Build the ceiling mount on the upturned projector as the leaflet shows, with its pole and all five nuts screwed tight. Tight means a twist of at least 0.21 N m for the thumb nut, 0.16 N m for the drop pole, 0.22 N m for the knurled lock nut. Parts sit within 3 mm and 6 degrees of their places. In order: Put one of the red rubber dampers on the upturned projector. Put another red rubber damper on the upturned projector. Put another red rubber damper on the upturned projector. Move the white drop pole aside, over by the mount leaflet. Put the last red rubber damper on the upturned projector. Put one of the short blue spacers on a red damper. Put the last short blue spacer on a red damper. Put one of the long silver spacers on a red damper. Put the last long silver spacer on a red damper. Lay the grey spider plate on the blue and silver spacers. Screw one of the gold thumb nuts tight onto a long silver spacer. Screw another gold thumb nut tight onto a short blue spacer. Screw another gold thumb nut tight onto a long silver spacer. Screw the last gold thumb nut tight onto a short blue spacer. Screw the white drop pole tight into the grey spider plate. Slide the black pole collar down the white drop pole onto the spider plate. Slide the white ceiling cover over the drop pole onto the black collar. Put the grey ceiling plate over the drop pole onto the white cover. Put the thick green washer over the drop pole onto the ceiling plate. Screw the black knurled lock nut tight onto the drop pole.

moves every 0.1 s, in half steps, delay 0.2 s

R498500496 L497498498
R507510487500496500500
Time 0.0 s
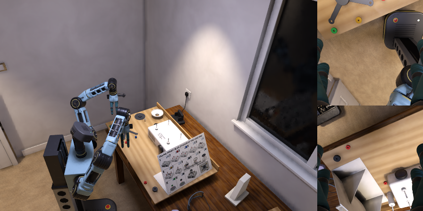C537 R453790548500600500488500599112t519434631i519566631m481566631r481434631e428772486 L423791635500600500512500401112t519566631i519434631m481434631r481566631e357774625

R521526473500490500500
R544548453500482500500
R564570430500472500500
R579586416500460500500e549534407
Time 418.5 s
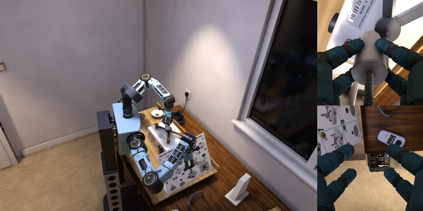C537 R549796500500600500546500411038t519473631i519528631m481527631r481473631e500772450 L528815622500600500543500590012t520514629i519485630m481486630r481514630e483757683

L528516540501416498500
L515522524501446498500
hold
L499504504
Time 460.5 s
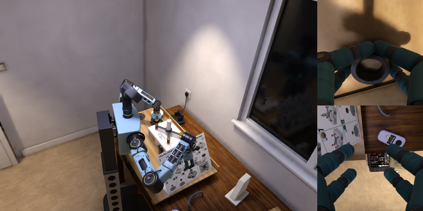C537 R549796500500600500546500411038t519473631i519528631m481527631r481473631e500772450 L506872681500600500599500512000t519510625i519498621m481469631r481532631e439781696

Lt500501501i500498502m500532489r500468489
Lt500502501i500498501m500530490r500469490
Li500497501m500528491r500471491
Lt500503501i500496502m500527492r500473492
Lm500526492
Lt500501500i500498501m500527492r500472492
Lt500499499i500501499m500529491r500471491
Lt500498499i500503498m500530490r500470490
Lr500469490
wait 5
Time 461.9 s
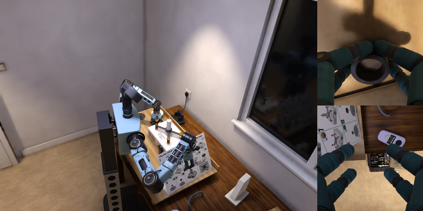C537 R549796500500600500546500411038t519473631i519528631m481527631r481473631e500772450 L506872681500600500599500512001t519512626i519495624m481469631r481532631e439780696

hold
Li500500501
Lr500470490
hold
hold
hold
hold
Li500499500m500529491
hold
Lr500471491
hold
Li500500499r500470490
Li500501499m500530490
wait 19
L498474499
L499446497
L504410491
L507384483
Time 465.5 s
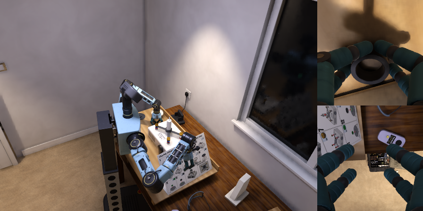C537 R549796500500600500546500411038t519473631i519528631m481527631r481473631e500772450 L506870681500600500599500512001t519512626i519495624m481469631r481532631e439780696

L515366467
L521360454
L530360441
L535364429
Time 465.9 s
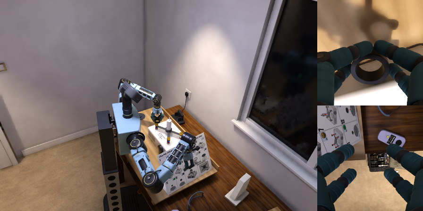C537 R549796500500600500546500411038t519473631i519528631m481527631r481473631e500772450 L507852678501600500599499512001t519512626i519495624m481469631r481532631e435778696

L541370419
Re501500498 L544376412i500499500e587474502
L546382405
L548386402
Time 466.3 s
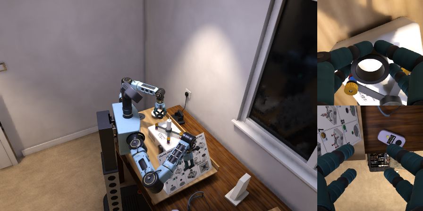C537 R549796500500600500546500411038t519473631i519528631m481527631r481473631e501772450 L513830667501600500599499512001t519512626i519495624m481469631r481532631e441776697

L550388399
L551390397i500501500r500469490
L550394399m500531490
L545404403e602448455
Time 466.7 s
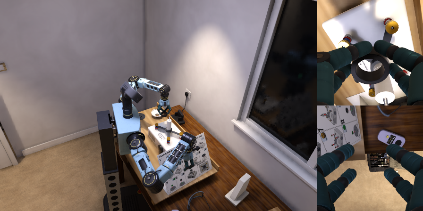C537 R549796500500600499546499411038t519473631i519528631m481527631r481473631e500772450 L521812651500600501599500512001t519512626i519494624m481469631r481532631e457770696

L535442422e576462461
L524486446m500530490e549480473
L512518472
L503530488r500470490
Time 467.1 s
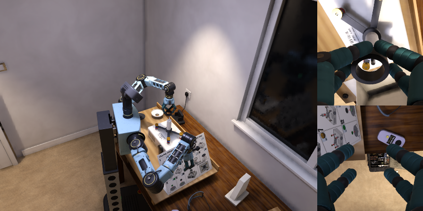C537 R549796499500600500546500411038t519473631i519528631m481527631r481473631e500772450 L529798637500600501599500512001t519512626i519495624m481469631r481532631e474762689

L499536497i500499500
L497542501
L497544501
L497540501
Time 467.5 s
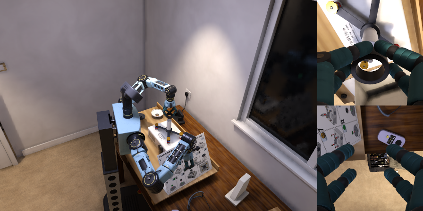C537 R549796500500600500546500411038t519473631i519528631m481527631r481473631e500772450 L530803634500600500599500512001t519512626i519495624m481469631r481532631e477763688

L497528501i500501500
Lr500469490
hold
hold
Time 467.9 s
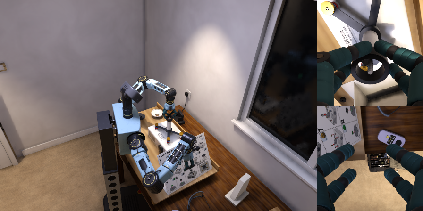C537 R549796500500600500546500411038t519473631i519528631m481527631r481473631e500772450 L530809634500600500599500512001t519512626i519495624m481469631r481532631e477766688

hold
Lr500470490
Li500499500
hold
L496498502
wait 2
Li500501500r500469490
L497500501
hold
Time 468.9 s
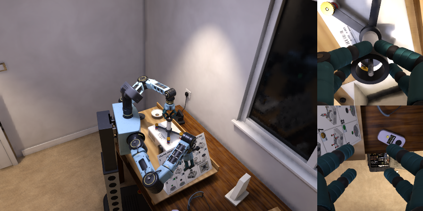C537 R549796500500600500546500411038t519473631i519528631m481527631r481473631e500772450 L530810634500600500599500512001t519512626i519495624m481469631r481532631e477766689

hold
hold
Li500499500r500470490
hold
hold
hold
hold
Li500501500r500469490
hold
hold
hold
Lr500470490
Li500499500
hold
hold
hold
hold
Li500501500r500469490
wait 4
Li500499500r500470490
hold
L498500499
L499502497
L499504497
L498506499i500501500r500469490
